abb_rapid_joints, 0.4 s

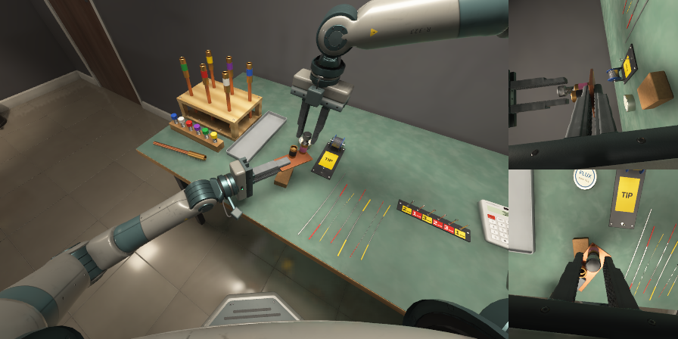R joints 117 37 -116 111 -72 74 105, 561 -182 184, 0 2 -100, -62 -78 -1, 34. L joints 29 28 -59 120 -145 18 -84, 519 -120 114, 39 -92 -1, -1 1 -100, 6. Torso joints 640. Camera 131 -5 579, 62 -4 -78, -6 -100 0
T_ROB_R: MoveAbsJ [116.7,37.1,-115.9,110.6,-72.4,73.6,104.9], vmax, fine, tool0;
T_ROB_R: g_MoveTo 33.7;
T_ROB_L: MoveAbsJ [29.4,28.2,-59.3,119.9,-145.2,17.7,-83.5], vmax, fine, tool0;
T_ROB_L: g_MoveTo 5.6;
Set_torso [640.3];

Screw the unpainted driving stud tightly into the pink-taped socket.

T_ROB_R: MoveAbsJ [112.8,38.6,-110.3,110.6,-74.5,77.5,47.2], vmax, fine, tool0;
T_ROB_L: MoveAbsJ [29.3,28.2,-59.2,119.8,-145.3,17.0,-83.7], vmax, fine, tool0;
T_ROB_L: g_MoveTo 0.0;
